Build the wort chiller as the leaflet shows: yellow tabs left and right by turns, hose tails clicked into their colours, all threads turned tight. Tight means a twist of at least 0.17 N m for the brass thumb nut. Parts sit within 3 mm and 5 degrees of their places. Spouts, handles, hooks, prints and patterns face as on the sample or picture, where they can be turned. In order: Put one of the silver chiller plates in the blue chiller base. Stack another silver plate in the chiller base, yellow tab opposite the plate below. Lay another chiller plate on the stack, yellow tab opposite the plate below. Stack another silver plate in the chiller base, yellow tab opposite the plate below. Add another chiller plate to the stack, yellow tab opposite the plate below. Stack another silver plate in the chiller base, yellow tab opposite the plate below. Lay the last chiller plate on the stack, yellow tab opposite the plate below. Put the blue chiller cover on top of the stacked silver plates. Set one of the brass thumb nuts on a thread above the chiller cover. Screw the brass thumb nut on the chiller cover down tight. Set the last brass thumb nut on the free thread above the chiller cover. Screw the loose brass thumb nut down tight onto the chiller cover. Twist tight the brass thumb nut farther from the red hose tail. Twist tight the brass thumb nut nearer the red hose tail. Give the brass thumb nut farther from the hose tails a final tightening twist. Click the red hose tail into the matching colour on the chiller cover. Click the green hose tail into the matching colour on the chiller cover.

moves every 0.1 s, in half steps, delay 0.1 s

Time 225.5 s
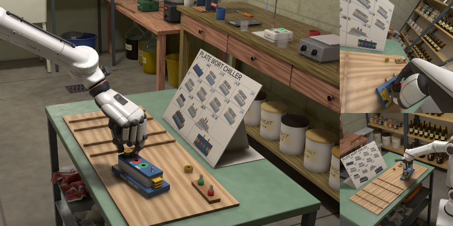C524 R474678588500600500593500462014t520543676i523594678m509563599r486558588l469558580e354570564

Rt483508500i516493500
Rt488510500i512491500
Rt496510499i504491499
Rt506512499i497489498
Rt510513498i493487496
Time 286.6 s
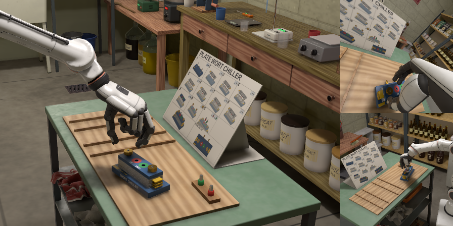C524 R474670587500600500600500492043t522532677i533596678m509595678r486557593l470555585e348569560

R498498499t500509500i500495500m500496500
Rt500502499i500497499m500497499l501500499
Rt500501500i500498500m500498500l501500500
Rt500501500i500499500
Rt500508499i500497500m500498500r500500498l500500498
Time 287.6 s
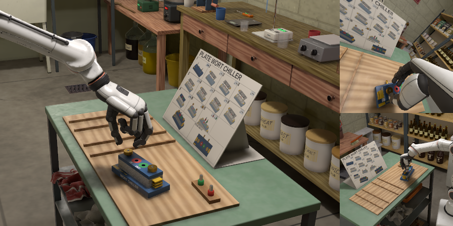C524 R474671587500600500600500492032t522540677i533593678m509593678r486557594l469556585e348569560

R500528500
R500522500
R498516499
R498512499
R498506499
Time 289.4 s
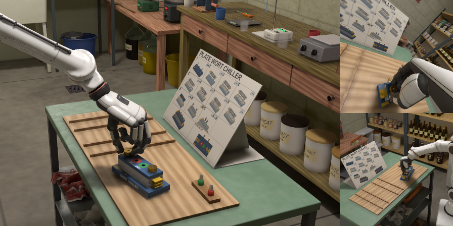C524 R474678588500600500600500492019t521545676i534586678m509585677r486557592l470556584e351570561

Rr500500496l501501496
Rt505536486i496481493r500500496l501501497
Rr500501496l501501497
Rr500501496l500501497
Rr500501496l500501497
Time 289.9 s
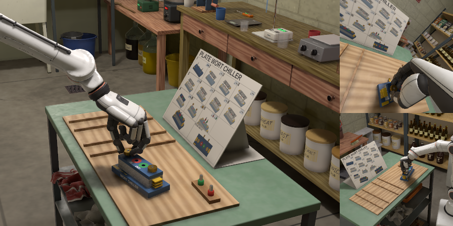C524 R474678588500600500600500492017t521547676i534585678m508584677r486558585l470558577e351570561

hold
Rr500501496l500501497
R500500500500504500500
R500500500500514500500
R498498499500522500500t506536486r499502498l500500499
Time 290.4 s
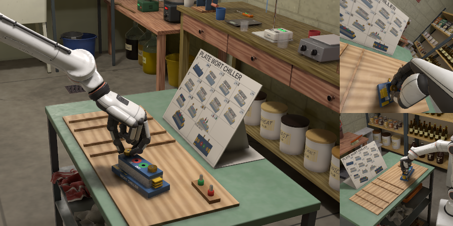C524 R474678588500600500599500490017t520546676i534585678m508584677r486559581l469559573e351570561

R498498499500528500500
R499498497499530497500
R499500497498528499500
R499500497498528499500
R499500497498528499500t510536486m499483492r500501500
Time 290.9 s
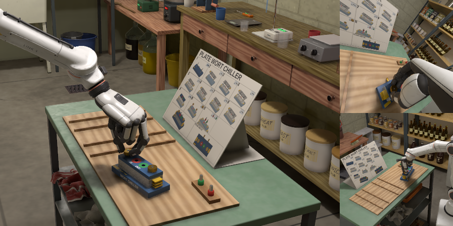C524 R474678588500600501594500465017t518547676i533584678m509585677r486560579l469559573e354570563

R499500497498528499500
R497500496499530502500
R497500496499530502500t514536486
R497500496499530502500
R497502496500528500500t516534487i497485494
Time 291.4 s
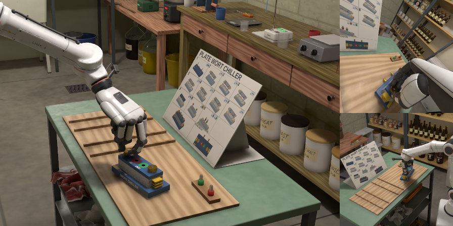C524 R474676588501600501580500439004t520555674i532578676m508583677r486561580l469559573e358571566

R496510498499520502500t505526490i498488496m500484493
R496510500499512502500t505527489
R497510501499510502500
R497510501499510502500t506528488i498488495m499483492
R497510501499510502500
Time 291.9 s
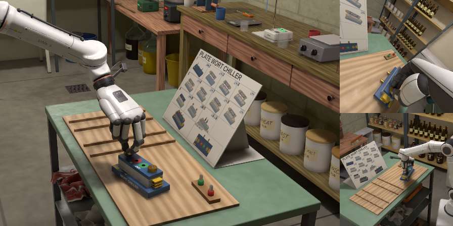C524 R474676588501600500571500430003t519555674i533577676m509583677r486561580l469559573e361572568

R496510500499512502500
R497510501499518502500
R497510501500524500500
R496510500500528500500
R496510500501530503500
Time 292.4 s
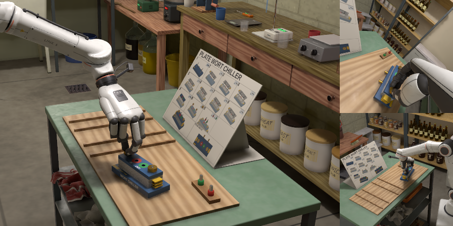C524 R474676588502600500556499417003t517555674i533576676m510583678r486561580l469559573e365574571

R497510501501528503500
R496510500501528503500
R496510500499528502500
R496510500499530502500
R495510502501530503500
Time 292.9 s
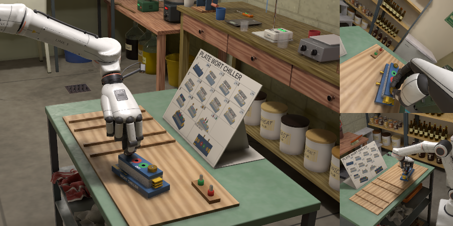C524 R475676588501600499533499406002t514556674i533575675m510583678r486561580l469559573e372577575

R495510502501530503500
R493510501501528503500
R493510501502528501500
R493508501502530501500
R493508501501530503500
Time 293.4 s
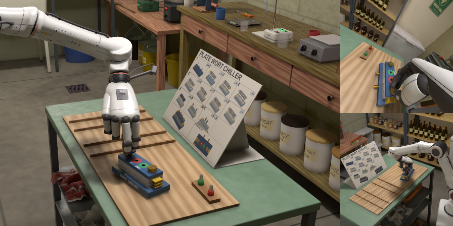C524 R475677588502600499510499400001t511557673i533574675m511584678r486561580l469559573e378581578

R493508501503530504500
R492508503503528504500
R492508503501522503500t515526490
R492508503502516501500
R492508503504512502500
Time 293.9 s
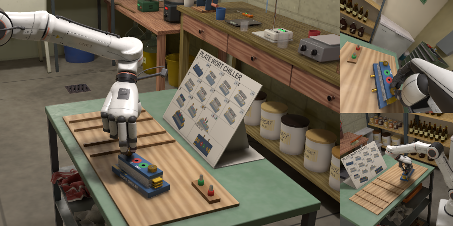C524 R475677587501600499487499401000t508558672i533573675m511583677r486561580l469559573e384585580

R492508503503512504500
R491508504503512504500
R491508504502512501500
R491508504502520501500
R493508505504526502500
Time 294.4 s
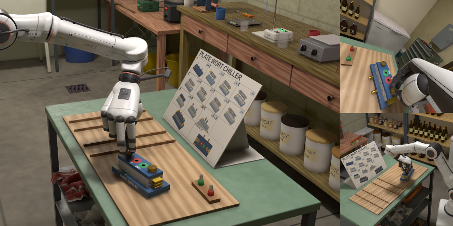C524 R475677587501600499478499402000t506558672i533573674m511583677r486561580l469559573e387587580

R493508505504522502500
R490508506504516502500
R490508506504512502500
R490506506503512504500
R492506507504512502500
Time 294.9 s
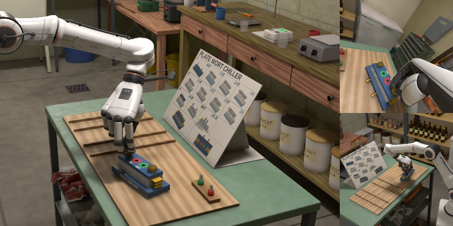C524 R475677587501600498464499407000t504559671i533571674m511584677r486561580l469559573e390590581

R489506508504512502500
hold
hold
R497498501500500500500
hold
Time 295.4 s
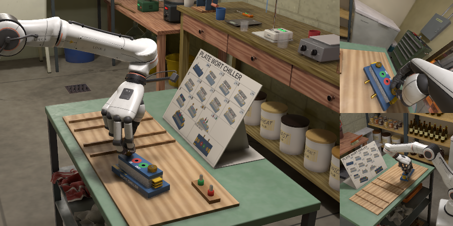C524 R475677587501600498460498408000t503560671i533571674m511583677r486561580l469559573e391591581

hold
hold
R498498499500500500500
hold
hold
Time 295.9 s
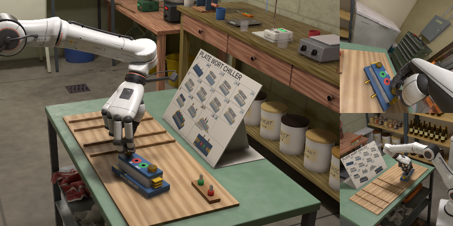C524 R475677587501600497461497408000t503559671i533571674m510583677r486561580l469559573e391591581

hold
Rt519524491
Rt517519493i499499499m498487494r500500501l501500501
Rt513502500i501509502m499497498r500496504l501498505
Rt510486504i503518504m499506500r500495509l501497510
Rt509483505i503519505m499509502r500498508l501498506
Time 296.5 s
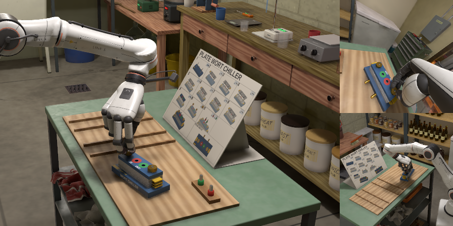C524 R475676587501600497461498408010t510554673i535584677m509586676r486556587l469556580e391591581

Rt512482505i500513503m499510502r500500505
Rt515483504m500504501r500500503l500500502
Rt515488502m500501500r500500503
Rt506498501r500500503l500500502
Rt497504500r500500503l501500502
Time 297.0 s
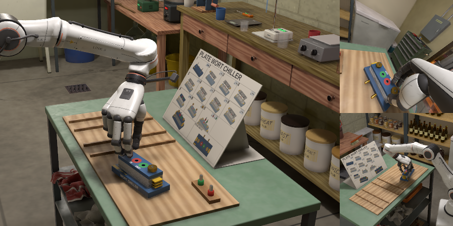C524 R475677587501600497460498408037t527535677i534592678m509593678r486557592l469556583e391591581

Rt495506500
Rt496504499l501499501
hold
hold
R496486500504500500500t500499500i500501500m500501500
R495468502506496501500
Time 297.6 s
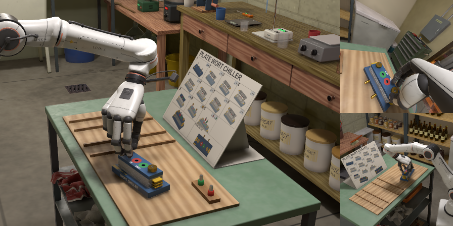C524 R475677587501600498460498408030t521541677i534592678m509593678r486557594l470555584e391590581

R502464492504478502500
R512474481502456501500
R519486472500444500500
R521494468500440500500
R521498468501438498500
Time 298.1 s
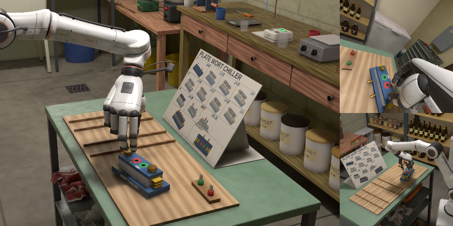C524 R479670582499600500499500400032t521540677i534593679m509594678r486557594l470555584e382583576

R520498470501438498500
R520496470501438498500
R521498468501438498500
R521498468501438498500
R521498468502438496500
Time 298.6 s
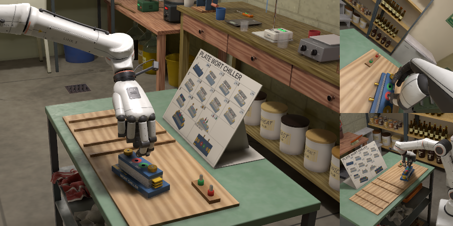C524 R485670574498600500556501417032t521540677i534593679m509594678r486557594l470555584e370575568

R521498468502440496500
R521498468502440496500
R519498472502446496500
R516498474502452496500
R511498479501460498500
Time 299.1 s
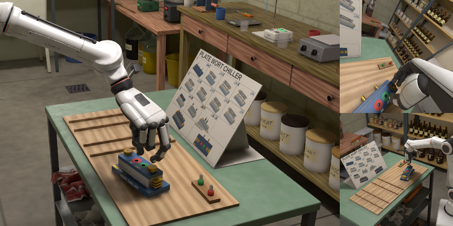C524 R491670567499600500588501453032t521540677i534593679m509594678r486557594l470555584e363572561

R509498482501470498500
R508498488502480496500
R505498491502486496500
R500498496501492498500
hold
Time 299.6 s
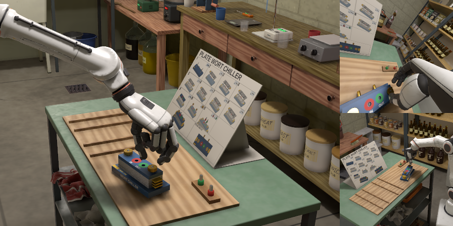C524 R493670563500600500597500476032t521540677i534593679m509594678r486557594l470555584e363572559

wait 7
R497498501
hold
hold
R497512501
R497526501
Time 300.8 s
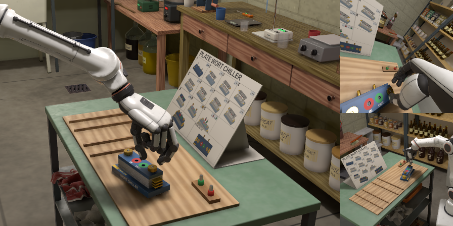C524 R493672563500600500597500475032t521540677i534593679m509594678r486557594l470555584e363572559

R497530501
R498522499
R498518499
R498514499
hold
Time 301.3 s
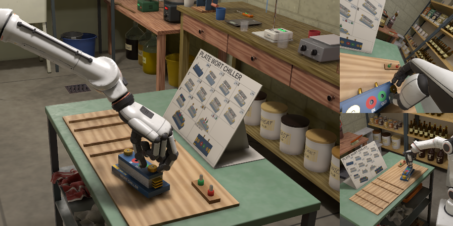C524 R493678563500600500597500475032t521540677i534593679m509594678r486557594l470555584e365573559

hold
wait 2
Rt500503500i500496500m500497500
Rt500506500i500493500m500494500
hold
Rt500505500i500493500m500494500
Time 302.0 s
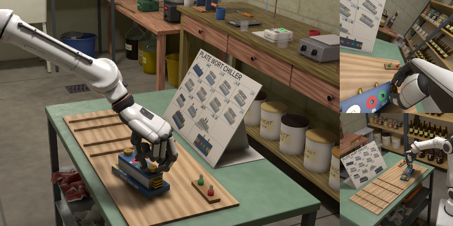C524 R493678563500600500597500475024t521543677i534588679m509589678r486557594l470555584e365573559

Rt500499500i500493500m500494500
Ri500498499m500494499
Rt501510497i499495498m500497498
Rt502526492i498489495m499492495r500501497l500501497
Rt504538486i497482493m499486492r500500496l501500496
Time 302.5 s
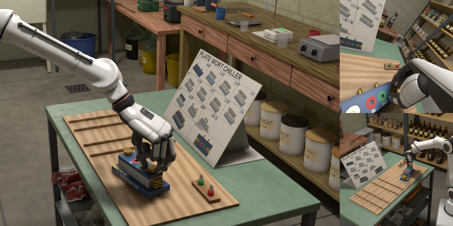C524 R493678563500600500597500475019t521544677i534585678m509585678r486557594l470555584e365573559

Rt503534488i497483494m499486494r500500496l501501496
Ri496483494m499486494r500500496l501501496
Rt504537486i495481493m499484493r500500496
Rt504538485i496480493r500501496l500501497
Rr500501496l500501497
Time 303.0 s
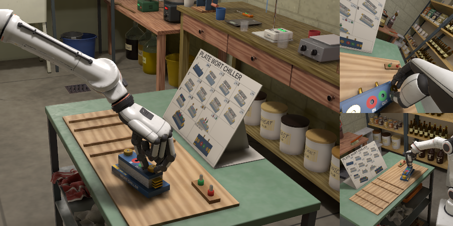C524 R493678563500600500597500475017t521546676i534584678m509585677r486557587l470557578e365573559

Ri496480492r499501496l500501497
hold
Rm499484492r499501497l500501497
R498500499500502500500
R498500499500512500500
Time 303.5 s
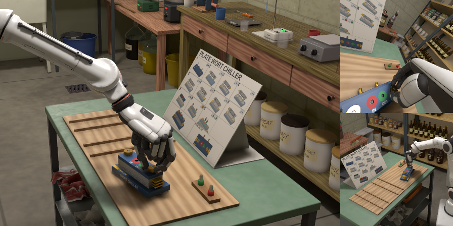C524 R493678564500600500597500475017t521546676i534584678m508584677r486558581l469559573e365573559

R497498501500522500500r500502499l500501499
R497498501500526500500
R498498499498528499500
R499498497498528499500t508537485m499482492r500502499
R499498497497528501500
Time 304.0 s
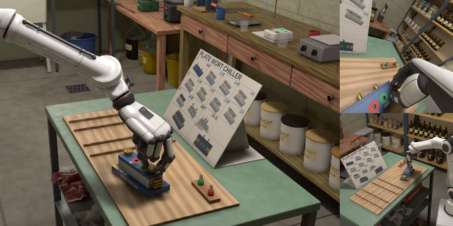C524 R493678564501600500589500455016t517547676i534583678m508586678r486560580l469560572e367574561

R499498497499530502500t511537485
R497498496500528500500
R497498496498520499500t515537485m500481491
R497498496497514501500
R497498496499512502500
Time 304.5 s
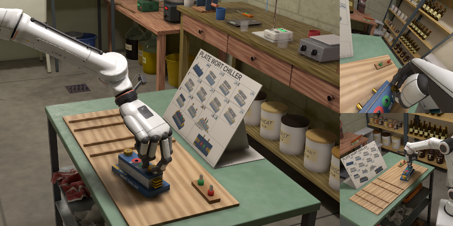C524 R493678564500600500577500437015t513548675i534582678m508586678r486561579l469560572e370575564

R498498499500498500500t517536486
hold
Rt519537485
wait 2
Rt515528490i497486495m499485493
Rt505510498i499495499m500495498
Rt500499500i500501500m500501500
Rt500499500i499502500m500501500
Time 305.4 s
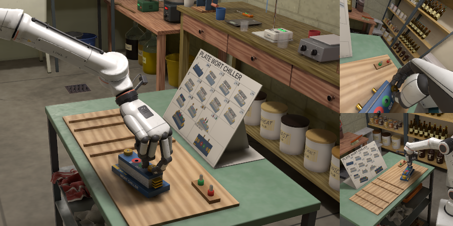C524 R493678564500600500578500437018t513546676i535583678m509588678r486561579l469560572e370575563

Rt501499500i499502500m500501500
Rt501498500i499502500m500502500
Rt502495500i500507500m500505500r500499502l500499502
Rt506494500i499508499m500506499r500500505
Rt506497501i499507500m500503500r500498505l500498506
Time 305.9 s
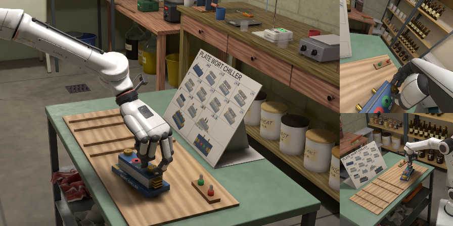C524 R493678564500600500577500436029t515541676i534590678m509593678r486561582l468559574e370575563

Rt505500501i499502500m500499500r500497509l501497508
Rl501498505
Rt502501500i500499500r499501505l501500502
Rr500500503l501500502
Rr500500503
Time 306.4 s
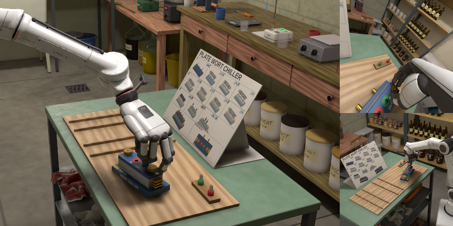C524 R493678564500600500577500436030t521541677i533592678m509592678r486559591l469557581e370575564

Rl500500502
Rr500499502l500500502
Rr500499501
R498498499l501499501
Rl501499501
hold
R498498499
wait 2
R497478501t500499500i500501500m500501500
R492460507500494500500
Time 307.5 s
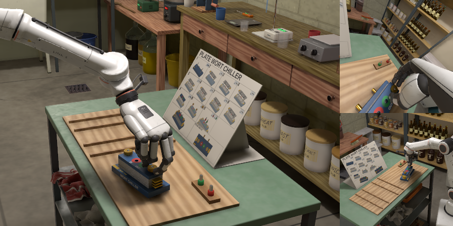C524 R493676564500600500577500436030t521541677i533592678m509592678r486557594l470555584e370575563

R475458530501478498500
R456474549500462500500
R448484561500454500500
R446494560502454501500
R452498554502460501500
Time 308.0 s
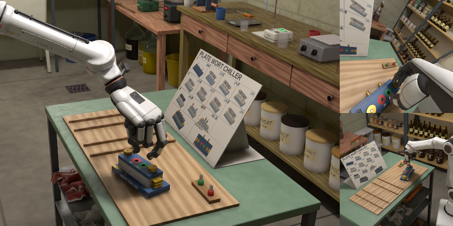C524 R483670577501600499594499465032t521540677i533593678m509593678r486557594l470555584e355570562

R460498547502466501500
R469498538504472502500
R475500530504478502500
R481500519502484501500
R487500511502490501500
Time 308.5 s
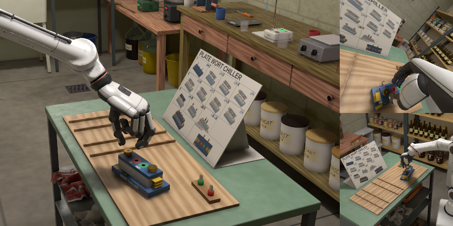C524 R475670586501600499599499489032t521540677i533593678m509593678r486557594l470555584e348569560

R493500505
hold
hold
hold
hold
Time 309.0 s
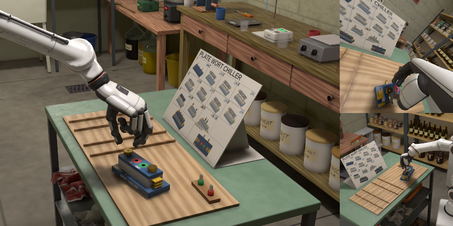C524 R474670587500600500600500491032t521540677i533593678m509593678r486557594l470555584e348569560

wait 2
R499512502
R498526504
R499530502
R500522500
R498518499
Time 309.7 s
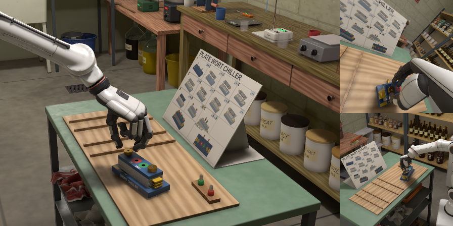C524 R474675588500600500600500491032t521540677i533593678m509593678r486557594l470555584e350569561

R498514499
R498506499
R498500499
hold
hold
